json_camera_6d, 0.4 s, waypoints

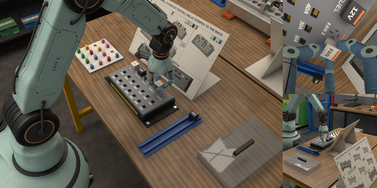R 70 -41 1054, 1 65 76, 82 -44 37, 25, tips 0 -19 145, 20 11 146, -18 10 146. Base. Camera 861, 0 -66 -76
{"arm": {"position": [0.070, -0.041, 1.054], "rotation": [-0.578, -0.615, 0.536, 0.816, -0.442, 0.372], "gripper": 0.025, "thumb": [0.000, -0.019, 0.145], "index": [0.020, 0.011, 0.146], "middle": [-0.018, 0.010, 0.146]}, "base": [0.000, 0.000, 0.000]}

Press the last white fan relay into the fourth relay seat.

{"arm": {"position": [0.060, -0.050, 1.068], "rotation": [-0.578, -0.620, 0.530, 0.816, -0.442, 0.372], "gripper": 0.011, "thumb": [0.000, -0.006, 0.140], "index": [0.001, 0.003, 0.136], "middle": [0.001, 0.002, 0.136]}, "base": [0.000, 0.000, 0.000]}
